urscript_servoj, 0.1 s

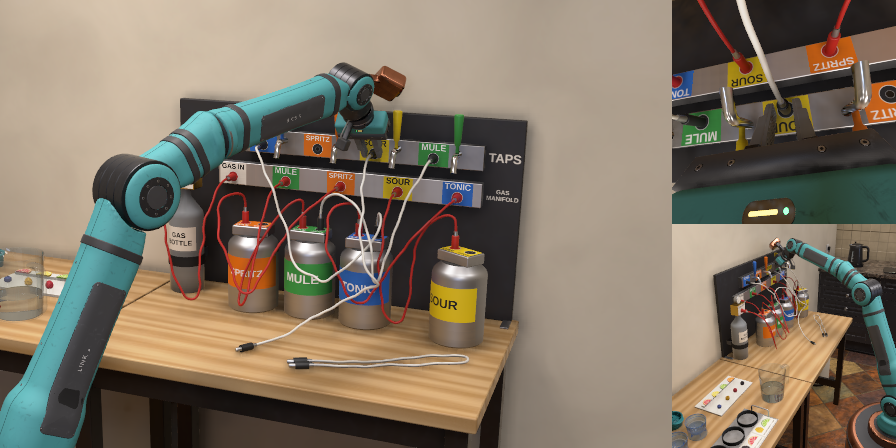R joints 42 22 56 18 60 -29, 798 -593 1163, 66 -24 -71, 30 95 -5, 24. Camera -1216 -551 1493, 97 2 -24, 2 -100 3
servoj([0.7393, 0.3878, 0.9808, 0.3089, 1.0485, -0.5090])
rq_move(200)

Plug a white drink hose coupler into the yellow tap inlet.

servoj([0.7423, 0.3796, 0.9832, 0.3100, 1.0551, -0.5097])
rq_move(188)
